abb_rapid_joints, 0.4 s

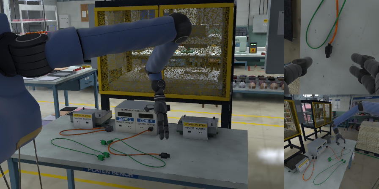R joints 106 52 -134 96 -82 12 117, 627 -553 103, -37 -18 -91, 91 14 -40, 83, tips 0 -54 177, 15 52 178, -15 52 178. Torso joints 825. Base. Camera -830 -932 700, 92 31 -24, 31 -95 -3
MoveAbsJ [105.8,52.0,-134.1,95.7,-81.9,12.1,117.5], vmax, fine, tool0;
g_MoveTo 83.3;
Set_thumb [0.0,-53.8,176.6];
Set_index [15.2,52.1,178.3];
Set_middle [-15.2,51.8,178.2];
Set_torso [824.8];
Set_base [0.0,0.0,0.0];

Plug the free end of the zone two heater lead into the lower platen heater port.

MoveAbsJ [102.9,51.7,-135.4,94.4,-79.6,11.9,118.4], vmax, fine, tool0;
g_MoveTo 83.7;
Set_thumb [0.0,-53.7,176.4];
Set_index [15.2,52.3,178.3];
Set_middle [-15.2,51.5,178.0];
Set_base [0.1,0.0,0.1];
